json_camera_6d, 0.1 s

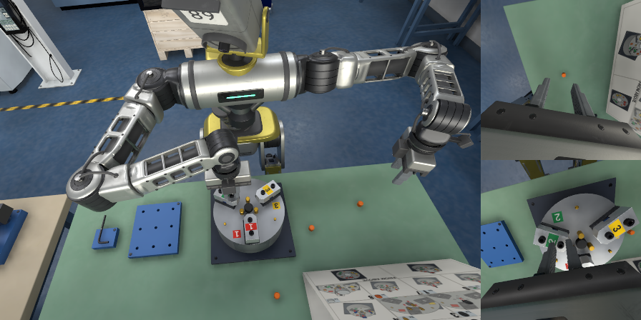R -25 94 685, 6 59 81, 99 -11 1, 20. L 424 34 657, 6 58 81, -28 79 -54, 42. Base. Camera 757, -6 -58 -81
{"right": {"position": [-0.025, 0.094, 0.685], "rotation": [-0.094, -0.803, 0.589, 0.994, -0.111, 0.008], "gripper": 0.020}, "left": {"position": [0.424, 0.034, 0.657], "rotation": [0.958, 0.195, -0.210, -0.281, 0.790, -0.545], "gripper": 0.042}, "base": [0.000, 0.000, 0.000]}

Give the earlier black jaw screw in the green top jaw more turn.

{"right": {"position": [-0.025, 0.096, 0.687], "rotation": [-0.298, -0.762, 0.574, 0.953, -0.276, 0.129], "gripper": 0.000}, "left": {"position": [0.424, 0.034, 0.657], "rotation": [0.957, 0.197, -0.211, -0.283, 0.789, -0.545], "gripper": 0.042}, "base": [0.000, 0.000, 0.000]}
